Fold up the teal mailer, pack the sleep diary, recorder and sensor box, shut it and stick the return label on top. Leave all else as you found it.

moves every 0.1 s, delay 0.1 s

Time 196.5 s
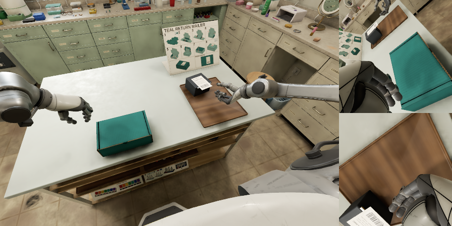C551 R570636400435513575509599490034t514526634i526576636m507576635r489544571e641562302 L412619338480598508414487451026t515471634i525428635m506429635r489428631e356532254 E481551

R493521505 L499500497
R496506500
L500499498
hold
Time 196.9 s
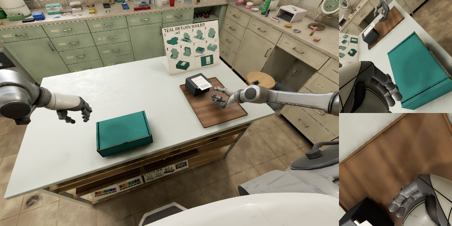C551 R569641402436513575510599490034t514526634i526576636m507576635r489544571e640567304 L412619338480598507414486451026t515471634i525428635m506429635r489428631e357532255 E481551

hold
hold
R499499500
hold
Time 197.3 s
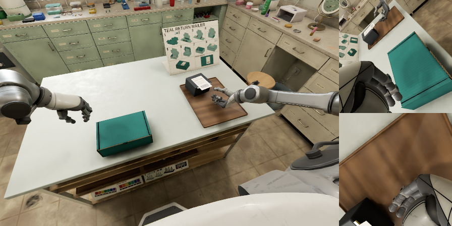C551 R569642402436514575509599490034t514526634i526576636m507576635r489544571e640567304 L412619338480598507414486451026t515471634i525428635m506429635r489428631e357532255 E481551

hold
R498498501i500498500
R492498508t500501500
R486498516t501508499i500495499m500496499r500500499
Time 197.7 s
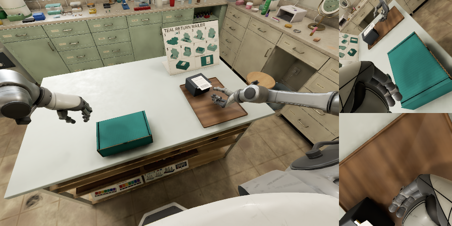C551 R567641404436513575509599490033t515526634i526575636m507576635r489544571e639568306 L412619338479598507414486451026t515471634i525428635m506429635r489428631e357532255 E481551

R483498521t500501500i500498500m500499500r500499500
R483497520499500500500t500502500i500497500m500499500r500499500
R486498516t500509498i499495499m500495499r500500498
R490498511t500500501i500498500m500499500r500501500
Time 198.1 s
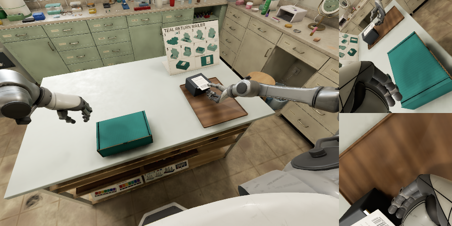C551 R561641412435514575509599490024t515531634i525570635m507573635r489543571e633571313 L412619338479598507414486451026t515471634i525428635m506429635r489428631e357532255 E481551

R495499505500500500500t500501500i500497500m500496500
R498500501t500500501i501497501m500497501
Rt501503500i500495500r500500501
R499501499t501503500i500495500m500495500
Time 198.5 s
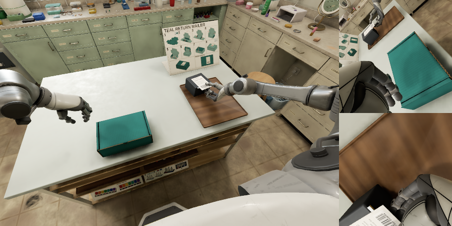C551 R559641414435514575509599489018t516533634i526566636m507568635r489544571e632572314 L412619338480598507414486451026t515471634i525428635m506429635r489428631e357532255 E481551

Rt501504500i500494500m500495500
Ri500495500m500495500
Rt500503501i500494500m500495500
Rt500503501i500494500m500495500
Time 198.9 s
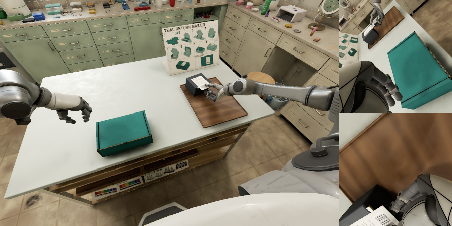C551 R559642414435514575509599489007t516537634i526559636m507562635r489544572e632572314 L412619338480598507414486451026t515471634i525428635m506429635r489428631e357532255 E481551

Rt501504500m500495500
Rt501506500m500495500
Rt501506500m500496500
Rt500505499i499496499m500498499
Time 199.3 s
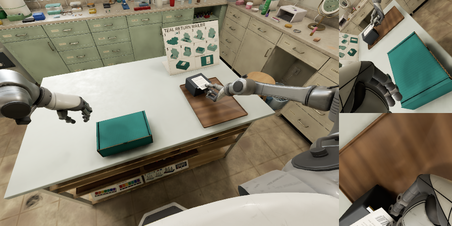C551 R559642414435514575509599489000t517541635i526556636m507556636r489544572e632572314 L412619338480598507414486451026t515471634i525428635m506429635r489428631e357532255 E481551

Rt501515494i497490496m499494496r500500497
Rt503524489i496486494m499489493
R501498498t503527487i496485493m499489493r500500497
R502496495t503527487i496485493m499489494r500500497
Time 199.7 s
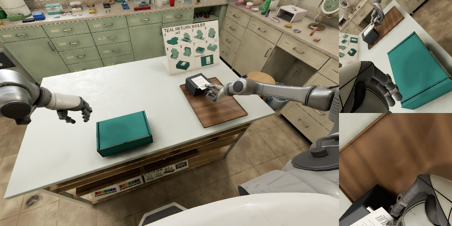C551 R559642414435514575509599489000t517543634i526554636m507555634r489544569e632572314 L412619338480598507414486451026t515471634i525428635m506429635r489428631e357532255 E481551

R504495492t503527488r500500497
R504494491500499500500t503527488i494487495r500500497
R503483492t503527487m497488493r500500497
R502463493t503528488r500501497
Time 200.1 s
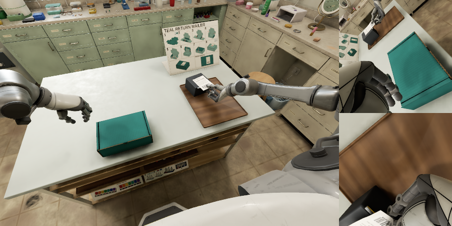C551 R561639411435514575509599489000t517543634i527552635m507555634r489544565e634569312 L412619338479598507414486451026t515471634i525428635m506429635r489428631e357532255 E481551

R493454488t503528487r500501497
R479460480t503528487m501489494r500501497
R465475472499500499500t503528487r500501498
R457489468498501499500t503528487i495487494
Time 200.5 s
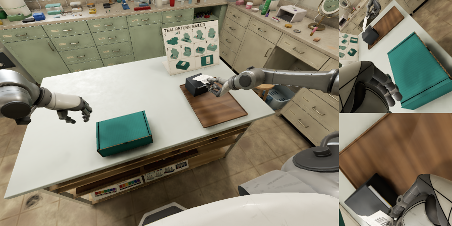C551 R554624403435514575509599489000t517543634i527553635m506555634r489545561e636554313 L412619338479598507414486451026t515471634i525428635m506429635r489428631e357532255 E481551

R454497467497502498500t503528487r500501499
R453500466496502498500t503528487
R453499467496502498500t503528487
R453499466497502499500t503528487i494486494
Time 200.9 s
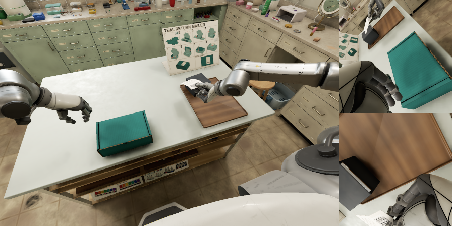C551 R535623390438519576511598484000t517543634i527553635m506555634r489546560e631557319 L412619338480598507414486451026t515471634i525428635m506429635r489428631e357532255 E481551

R454499467497503499500t503528487
R454500467497503499500t503528488
R453500467497502498500t503528488
R453500466497502498500t503528488e461528526
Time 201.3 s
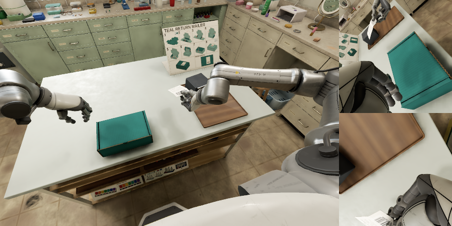C551 R516624376441523577512597480000t517543634i526553635m506555634r489546560e621570327 L412619338479598507414486451026t515471634i525428635m506429635r489428631e357532255 E481551

R454500466496502498500t503528487m499489495e456527526
R454500467497502499500t503528487e452528524
R454500467497502499500t503528487e447528522
R454500466497503499500t503528487m500489494e443526520
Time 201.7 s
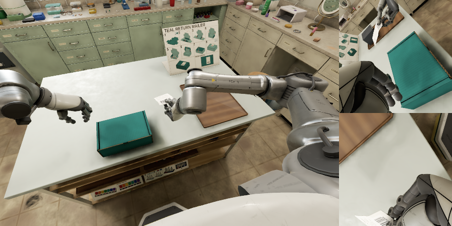C551 R497624363444528578513596475000t517543634i526553635m505554635r489546560e602581337 L412619338480598507414486451026t515471634i525428635m506429635r489428631e357532255 E481551

R454500466496503498500t502528487
R454500467497502498500t502528487
R455501467497502499500t502528487
R455501467497502499500t502528487
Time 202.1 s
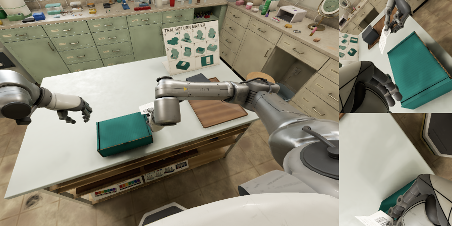C551 R478625349447533578515594471000t517543634i526553635m505554635r489546560e576591342 L412619338480598507414486451026t515471634i525428635m506429635r489428631e358532255 E481551

R455500467497502499500t502528487
R455500467497502499500t502528487e435502502
R461500470497502499500t502528487e441487505
R470499476497502499500t502528487e453481505
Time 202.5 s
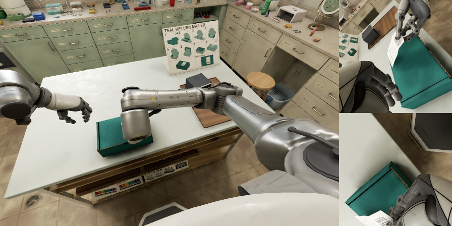C551 R460626336450537579515593466000t517543634i526553635m505554635r489546560e550592343 L412619338480598507414486451026t515471634i525428635m506429635r489428631e358532255 E481551

R481499485t502528487m501489493e471486503
Rt501528487e488493501
Rt501528487i495486493m500490494
R502499500t501528487m499491495
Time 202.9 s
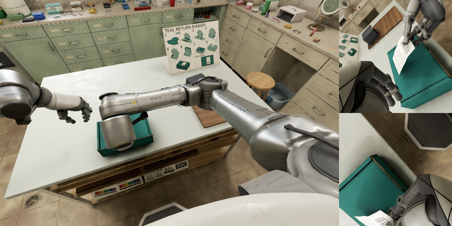C551 R455626332452538579515592465000t517543634i526553635m507554634r489546560e542589344 L412619338480598507414486451026t515471634i525428635m506429635r489428631e358532255 E481551

Rt501528487i494485493m499490495
Rt501528487m500489494
Rt501527487m499489494
R502499499t501528488
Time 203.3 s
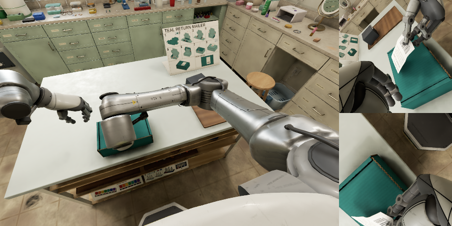C551 R454626332451538578515592464000t517542634i528551635m507555635r489546560e542589344 L412619338480598507414486451026t515471634i525428635m506429635r489428631e358532255 E481551

Rt501528487
Rt501528488
Rt501528488
Rt501528488
R501500500t502529487 L503499500
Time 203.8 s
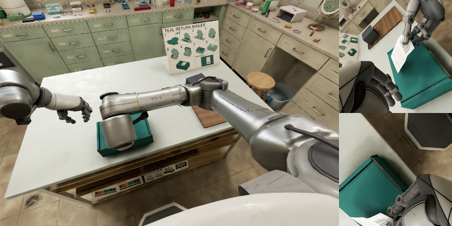C551 R455626332451538578515592464000t517542634i528551635m506555635r489546560e542589344 L412619338480598507414486451026t515471634i525428635m506429635r489428631e358532255 E481551

R501501502499500504500t502529487 L509501503
R501502505497500508500t502529487 L517504506
R501503507496499510500t502529487 L521505508501501500500
R500504506496499510500t502529487i492486493 L522505508
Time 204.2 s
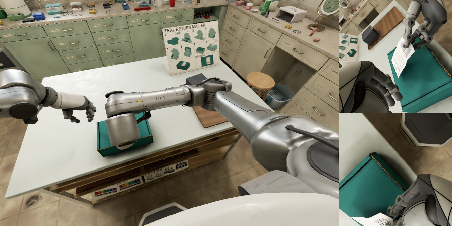C551 R454627334448537577507592461000t517542634i528551635m506555635r489546560e548591344 L417621341480598508414486452026t515471634i525428635m506429635r489428631e359534259 E481551

R500511503493500505500t502529487 L520505508
R500516501490500500500t502529487 L520505508
R501514501487500496500t502529487 L520505508e510505520
R501508502484499495500t502529487 L521506508e509506518
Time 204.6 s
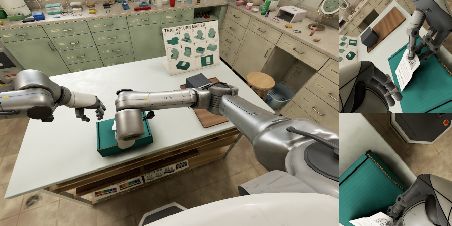C551 R454633335447546572505586449000t517542634i527552635m506555635r489546560e552594343 L425623344480598508414486452026t515471634i525428635m506429635r489428631e362537266 E481551

R501504501483500495500t502529487 L521506508
R501503501483500494500t502529487 L521507507
R500502502484500494500t502529487i493485493 L520508507501501500500
R500501502484500495500t502529487 L519510506
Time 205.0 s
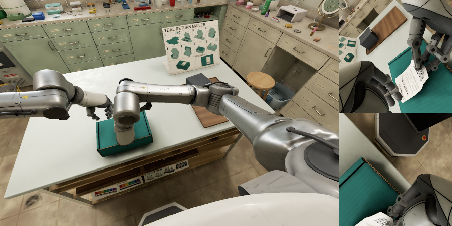C551 R454635335452566558512570430000t517542634i527552635m506555635r489546560e551594343 L434626348480598508413486452026t515471634i525428635m506429635r489428631e366541273 E481551

R500501502483500495500t502528487 L517512505
R500501502484500495500t502528487 L516514504
R500500501490500497500t502528487 L516515504
Rt502528487 L514515504
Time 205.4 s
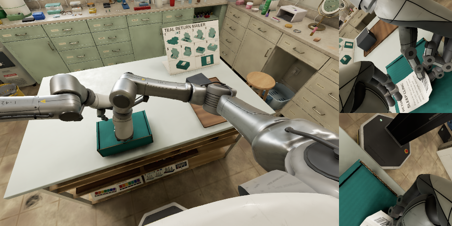C551 R454636336457580542516553417000t517543634i526552635m506555635r489546560e550594342 L440632350480598508413486452026t515471634i525428635m506429635r489428631e369547278 E481551

Rt502528487 L509509501
Rt502528487
Rt501528487 L501499499
Rt501528487
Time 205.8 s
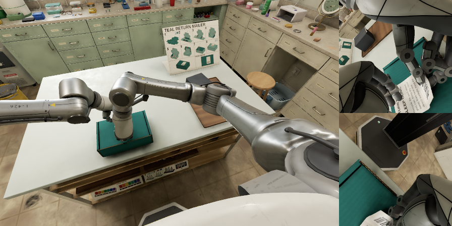C551 R454636336457580542516553417000t517543634i526552635m506555635r489546560e549595342 L442635351480598509413486452026t515471634i525428635m506429635r489428631e370549280 E481551

R501500498t501528487
R501500496t501528487 L501502500
R501499495t501528487 L502505501
R501499496t501528487 L502507501
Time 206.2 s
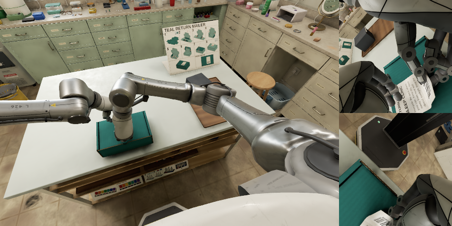C551 R454636335457580542516553417000t517543634i526552635m506555635r489546560e549595342 L442636351480598509413487452026t515471634i525428635m506429635r489428631e371550280 E481551

Rt501528487 L501506499
Rt501528487 L501506499
Rt501528487 L501506499
Rt501528487 L500506499500500501500
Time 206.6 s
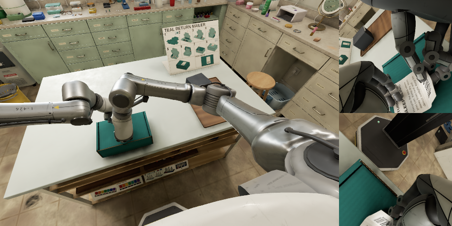C551 R454636334457580542516553417000t517542634i526552635m506555635r489546560e549595342 L443638352480598509413487452025t515471634i524430635m506429635r489428631e371552281 E481551

R501499499t501528487 L499508499
Rt501528487 L499508498
Rt501528487i495485493m499488493 Li501496502
Rt501528487 Li501495502
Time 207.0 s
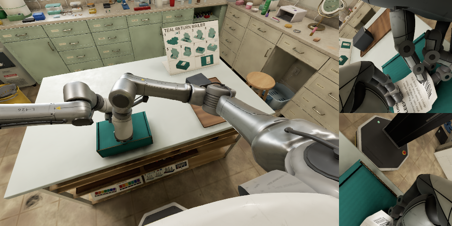C551 R453636335457580542516553417000t517542634i525552635m505555635r489546560e549595342 L443639352481598510413487453024t515471634i524432634m506429635r489428631e371553281 E481551

Rt501528487i496486493m500487492 L497507498i502494503
Rt500528487i498487494m502485490 Li502492503
Rt500528487i499488495m502485491
Rt499522491i501490496m500489494 Li502491503
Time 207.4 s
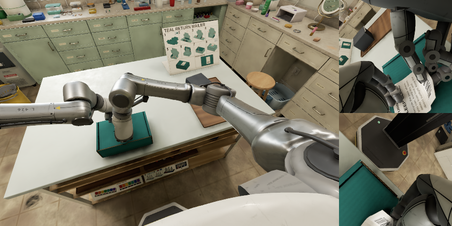C551 R453636335457580542516553417000t517542634i520552635m506554634r489546560e549595342 L443639352481598509413487452024t515471634i524432634m506429635r489428631e371553281 E481551

Rt500508498i502496499m499497499 Li502490503
Rt500501500i500501500m499501500 Li502489503
Rt500500499i499502500 Li502489502
Rt500500499i499502500m500501500 Li502488502
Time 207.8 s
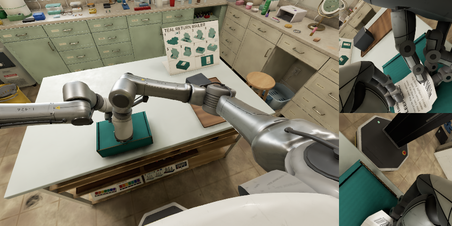C551 R453636335457580542516553417000t517540635i522553635m504556635r489546560e549595342 L443638352481598510413488452024t515471634i525432635m506429635r489428631e371553281 E481551

Rt500499500m500501500
Rt500498500i499504500m499503500 Li502487503
Rt499494500i499511501m500508500r500499503
Rt499492500i501518501m501511500r500498506 Li502486503
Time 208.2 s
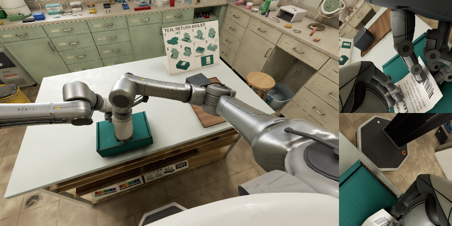C551 R453636335457580542516553417005t516538634i521556635m504561635r489546561e549595342 L443639352481598509413488452024t515471634i525431635m506429635r489428631e371553281 E481551

Rt499492500i502520500m501512500r500497507
Rt499496500i502518499m501509499r500499506 Li502485503
Ri504506500m502507500r500500505
Ri503497501m502506500 Li501484503
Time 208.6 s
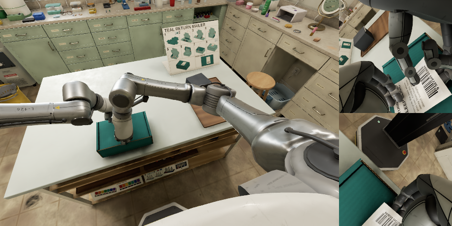C551 R453636335457580543516553417027t515530634i524577634m506571635r489544569e549595342 L443638352481598509413488453024t515471634i525431635m506429635r489428631e371552281 E481551

Ri501494501m503505500r500500502
Rm501498500 Li502483503
Ri500498500m500496500
hold
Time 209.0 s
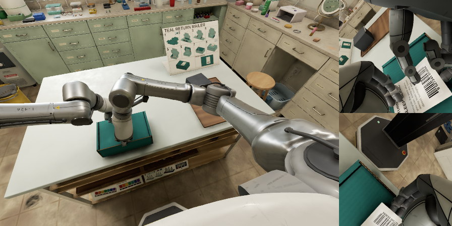C551 R453636335457580542516553417025t515530634i525571635m508573635r489544571e549595343 L443638352481598509413488452025t515471634i524430635m506429635r489428631e371553281 E481551

Rm499498500 Li502482502
R502498499
R506489495
R511479490 Li503482503
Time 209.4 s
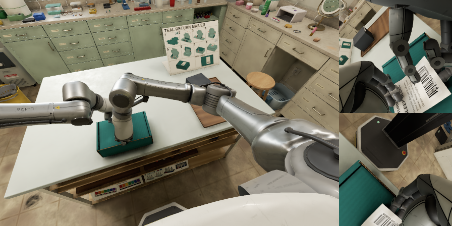C551 R454635334457580542516553417024t515530634i526571635m507571635r489544571e550594343 L443639352481598509413488453025t515471634i524430634m506429635r489428631e371553281 E481551

R514473488 Li503481503
R516474489500499500500t500498500i500502500m500502500 L500506499
R530479497500494499500t499495500i500505500m500506500 L500498498500495501500
R546485505500488499500t499492500i500509500m500509500 L502489497501490500500
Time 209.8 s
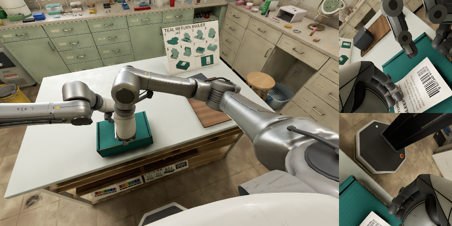C551 R462624330455579541519553417028t515528634i526573635m507573635r489544571e556590345 L443638352481598509414487450028t515471634i526424636m506429635r489428631e371553280 E481551

R555487509499485500500t498490500i500510500m500510500 L508487493503484498500
R557487509499485500500t498489500i500511500m500511500 L513489488505479498500i499506500
R556487508500485500500t498489500i500511500m500511500 L513493484505477497500i498514498
R555488508500485499500t498489499i500511500m500511500 L513496484505477496500i498515498
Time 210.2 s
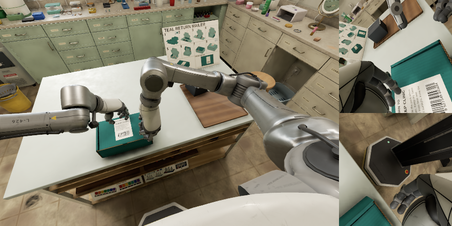C551 R485619333447579530536553423055t513516634i526586635m507587635r489544571e578585344 L446634347482598508431493428030t515471634i526419637m506429635r489428631e368562275 E481551

R555489509500485499500t498489499i500511500m500511500 L512499484505477496500
R551490509500486499500t498490500i500509500m500509500 L511502484505476497500e506533495
R533494505500491499500t499494500 L510504483505476497500
L507507483505478497500i500501500
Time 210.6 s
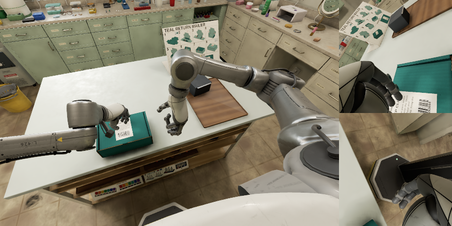C551 R504615336443579520549553431079t511503634i526598636m507598635r489544571e597579340 L450635341484598509458502409026t515471634i525428636m506429635r489428631e369576272 E481551

L503510488503486498500
R498499499 L500511495
R500499499500500500500 L500511498
L501511499
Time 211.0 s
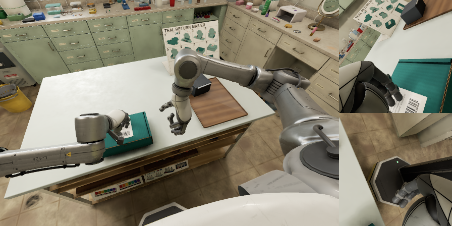C551 R504615336443580520550553431080t511503634i526599636m507599635r489544571e598579340 L452639338485598510470505405026t515471634i525428636m506429635r489428631e372584270 E481551

L501511499
L500511498i500499500
L499512498
hold
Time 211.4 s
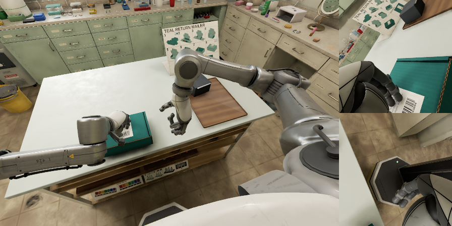C550 R504615336443580520550553431080t511503634i526599636m507599635r489544571e598579341 L451640340485598511470506405025t515471634i525429635m506429635r489428631e372585271 E481551

hold
hold
Lt500495500i500501500m500501500
Lt501491498i500503499m500502499
Lt501489498i500504499m500503499
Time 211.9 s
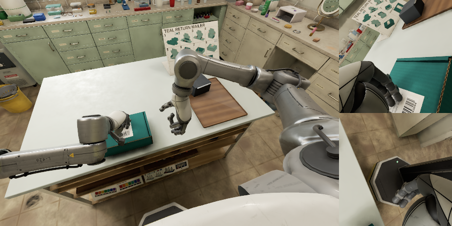C550 R504615336443580520550553431080t511503634i526599636m507599635r489544571e597579341 L451640340485598510470505405025t515471634i525429635m506430635r489428631e372585271 E481551

Lt501490498
R499500501 Lt501491498m500501500
L500511499t500492498
R500500501 Lt500494499i500501500m500499500
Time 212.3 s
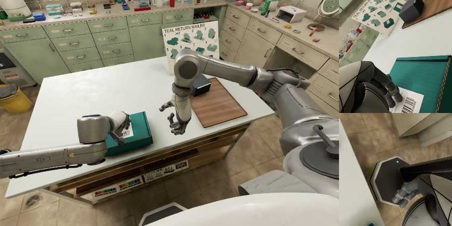C550 R504616337443580520550553431080t511503634i526599636m507599635r489544571e597579341 L451640340485598510470505405021t515469633i525431634m506431634r489428631e372585271 E481551

Lt500494499
Lt500494499
Lt500494499
L498497497t500498500i500497501m500496501r500496501e497496499
L495472496t497514503i500485504m500481503r500483503e491479501
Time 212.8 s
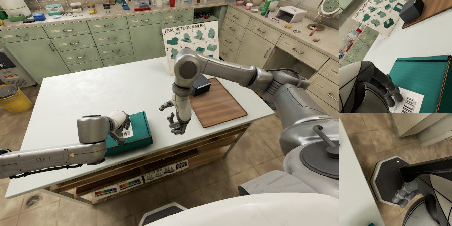C551 R504616337443580520550553431080t511503634i526599636m507599635r489544571e597579340 L451640339485598509470504405020t516467633i525431634m506430634r489427632e371584271 E481551

L483455490t494534502i500467503m500469503r500465501e481467491
L466457479t494539499i500464500m500467500r500471500e470462471
L452470470t496528497r500482498e464463452
L445478468i500487497m500486498r500489497e465462441
